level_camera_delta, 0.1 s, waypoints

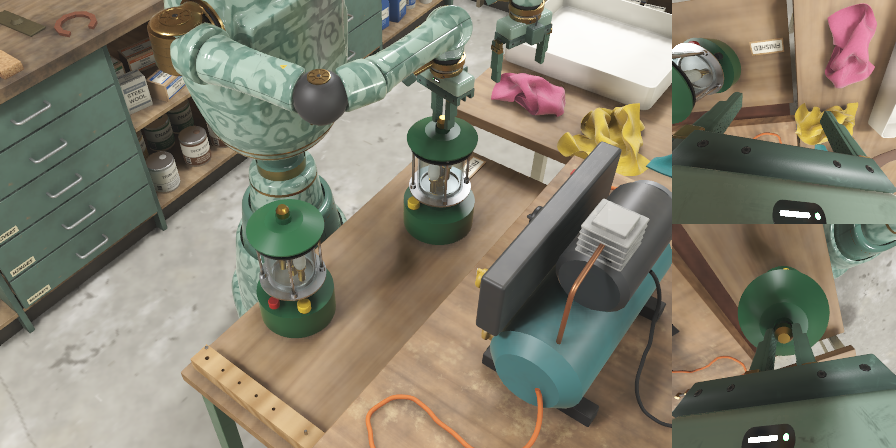R 159 913 1163, 0 100 1, -62 0 78, 24. L 333 901 1316, 0 100 0, 86 0 51, 110. Base. Camera 1209, -5 72 69, 100 6 0

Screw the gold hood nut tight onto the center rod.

R500500499500501500510 L500500500500500500500 B500500500
